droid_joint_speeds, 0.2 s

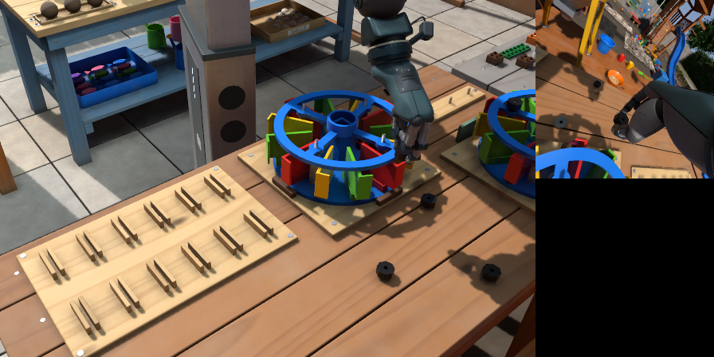R joints 91 43 108 -8 0, 61 -582 148, 0 -1 -100, -3 -100 1, 11, tips 16 29 124, 16 65 125, 6 45 62. Torso joints 724. Base. Camera -365 -1194 680, 24 73 -64, 95 -31 0

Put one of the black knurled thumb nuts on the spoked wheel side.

[-0.09, -0.35, 0.82, -0.46, -0.02, 1.00, 0.000, 0.000, 0.000, 0.000, 0.000, 0.000, 0.000, 0.000, 0.000, 0.000, 0.000, 0.000, 0.00]
